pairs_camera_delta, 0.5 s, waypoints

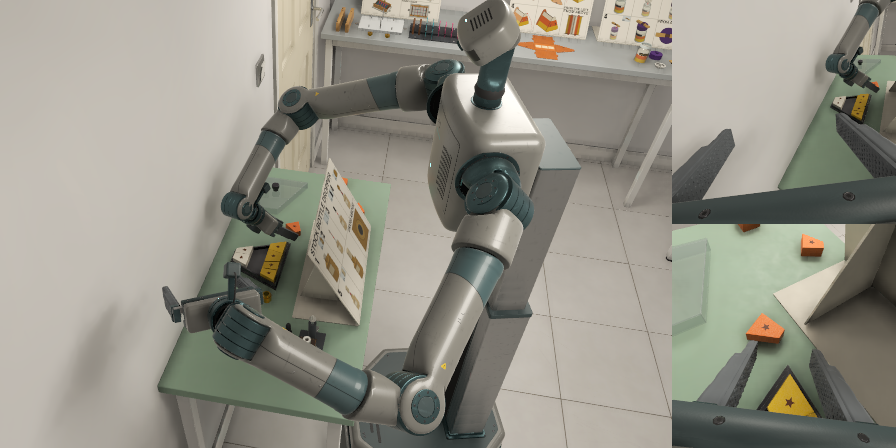R -156 19 1882, 46 27 85, 67 53 -53, 66. L -260 123 1171, -43 -18 88, 90 -15 41, 128. Base. Camera 1350, 5 -74 -67

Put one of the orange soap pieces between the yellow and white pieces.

R: position x=+25 y=-41 z=+43 rotation rx=-2.0 ry=+15.4 rz=+16.2 | L: position x=+0 y=+0 z=+0 | base forward=+0 left=+0 turn_left=+0.0
